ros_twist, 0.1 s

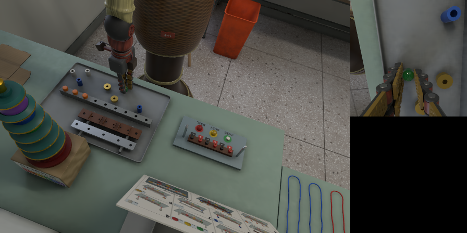R 456 -140 28, -1 0 -100, 95 -31 -1, 18. Base. Camera 1016 -1 743, -53 8 -84, -6 99 13

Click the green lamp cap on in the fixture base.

twist: {linear: {x: 0.004, y: 0.000, z: 0.102}, angular: {x: 0.00, y: 0.00, z: 0.00}}
gripper: {position: 0.000}
cmd_vel: {linear: {x: 0.000, y: 0.000}, angular: {z: 0.00}}
